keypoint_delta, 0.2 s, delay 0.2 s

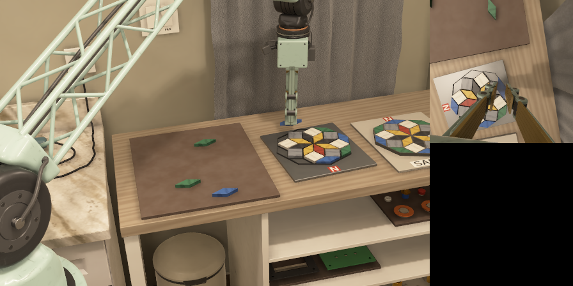R 179 718 1475, -2 100 -1, 13 2 99, 25. Camera 792, -3 48 88, 100 6 0

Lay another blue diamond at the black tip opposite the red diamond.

R526521510505500508504499499
